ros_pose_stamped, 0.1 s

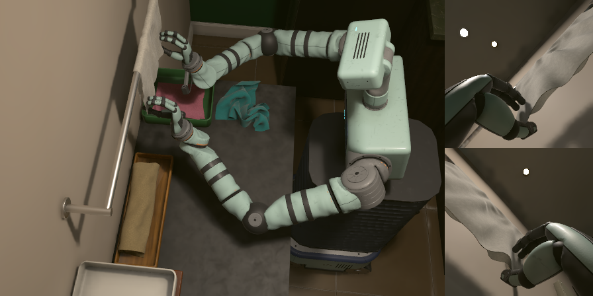R 687 -103 357, 91 0 42, -42 0 91, 30, tips 13 18 105, 18 61 105, 3 61 105. L 689 106 351, 91 0 42, 42 1 -91, 30, tips 13 -18 105, 18 -61 105, 3 -61 105. Base. Camera 444 802 1471, 3 -46 -89, -100 -9 2
right_pose: {position: {x: 0.6874, y: -0.1028, z: 0.3571}, orientation: {x: 0.379, y: 0.379, z: 0.596, w: 0.598}}
right_gripper: {position: 0.0299}
right_thumb: {thumb_x: 0.0129, thumb_y: 0.0185, thumb_z: 0.1047}
right_index: {index_x: 0.0179, index_y: 0.0609, index_z: 0.1051}
right_middle: {middle_x: 0.0034, middle_y: 0.0611, middle_z: 0.1052}
left_pose: {position: {x: 0.6885, y: 0.1063, z: 0.3512}, orientation: {x: -0.379, y: 0.382, z: -0.594, w: 0.598}}
left_gripper: {position: 0.0299}
left_thumb: {thumb_x: 0.0126, thumb_y: -0.0185, thumb_z: 0.1049}
left_index: {index_x: 0.0177, index_y: -0.0609, index_z: 0.1053}
left_middle: {middle_x: 0.0033, middle_y: -0.0611, middle_z: 0.1051}
base: {forward: 0.0000, left: 0.0000, turn_left: 0.000}

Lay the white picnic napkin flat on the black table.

right_gripper: {position: 0.0215}
right_thumb: {thumb_x: 0.0129, thumb_y: 0.0235, thumb_z: 0.1047}
right_index: {index_x: 0.0179, index_y: 0.0569, index_z: 0.1051}
right_middle: {middle_x: 0.0034, middle_y: 0.0561, middle_z: 0.1052}
left_pose: {position: {x: 0.6887, y: 0.1065, z: 0.3511}, orientation: {x: -0.379, y: 0.383, z: -0.594, w: 0.597}}
left_gripper: {position: 0.0207}
left_thumb: {thumb_x: 0.0125, thumb_y: -0.0229, thumb_z: 0.1049}
left_index: {index_x: 0.0177, index_y: -0.0559, index_z: 0.1053}
left_middle: {middle_x: 0.0033, middle_y: -0.0561, middle_z: 0.1051}
base: {forward: 0.0000, left: -0.0003, turn_left: 0.000}
